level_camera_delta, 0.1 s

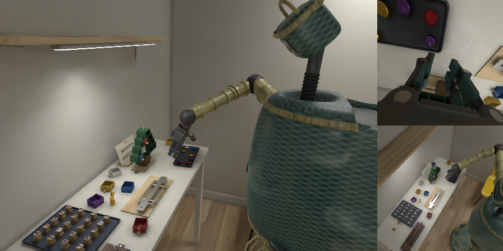R -60 632 1287, -30 95 11, -35 0 -94, 34. Base. Camera 722, 1 34 94, 100 -3 0

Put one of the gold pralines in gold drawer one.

R534499544500504500502 B500500500
